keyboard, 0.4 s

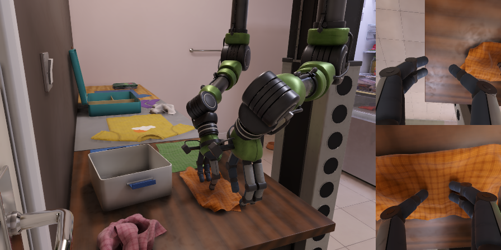R 69 406 770, 0 100 0, -32 0 95, 36, tips 0 -27 146, 12 27 147, -12 26 147. L 122 313 542, 0 100 0, -34 0 94, 36, tips 0 27 146, 12 -26 146, -12 -26 146. Base. Camera 425, 0 28 96, 100 -1 0

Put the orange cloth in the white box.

R> f1 index 0 -1 0 middle 0 1 0
